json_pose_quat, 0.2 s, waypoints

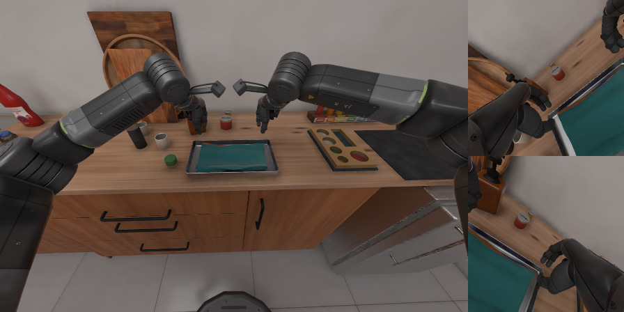R 609 -98 121, 5 0 -100, 100 2 5, 23, tips 15 28 124, 24 66 125, 6 65 125, -10 40 66, -21 39 60. L 604 113 120, 5 0 -100, -100 7 -5, 23, tips 15 -28 124, 24 -66 125, 6 -66 126, -10 -40 66, -21 -40 59. Base. Head 0 36. Camera 148 0 414, 73 0 -68, 0 -100 0
{"right": {"position": [0.609, -0.098, 0.121], "rotation": [0.018, 0.701, 0.713, 0.019], "gripper": 0.023, "thumb": [0.015, 0.028, 0.124], "index": [0.024, 0.066, 0.125], "middle": [0.006, 0.065, 0.125], "ring": [-0.010, 0.040, 0.066], "little": [-0.021, 0.039, 0.060]}, "left": {"position": [0.604, 0.113, 0.120], "rotation": [0.017, -0.682, 0.731, -0.019], "gripper": 0.023, "thumb": [0.015, -0.028, 0.124], "index": [0.024, -0.066, 0.125], "middle": [0.006, -0.066, 0.126], "ring": [-0.010, -0.040, 0.066], "little": [-0.021, -0.040, 0.059]}, "base": [0.000, 0.000, 0.000], "head": [-0.001, 0.620]}

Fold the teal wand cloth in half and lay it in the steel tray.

{"right": {"position": [0.595, -0.105, 0.130], "rotation": [0.021, 0.701, 0.713, 0.022], "gripper": 0.065, "thumb": [0.015, 0.005, 0.124], "index": [0.024, 0.089, 0.126], "middle": [0.006, 0.089, 0.125], "ring": [-0.010, 0.041, 0.066], "little": [-0.022, 0.039, 0.059]}, "left": {"position": [0.591, 0.119, 0.129], "rotation": [0.022, -0.681, 0.731, -0.023], "gripper": 0.066, "thumb": [0.015, -0.005, 0.124], "index": [0.024, -0.089, 0.125], "middle": [0.006, -0.089, 0.125], "little": [-0.021, -0.040, 0.058]}, "head": [0.001, 0.620]}
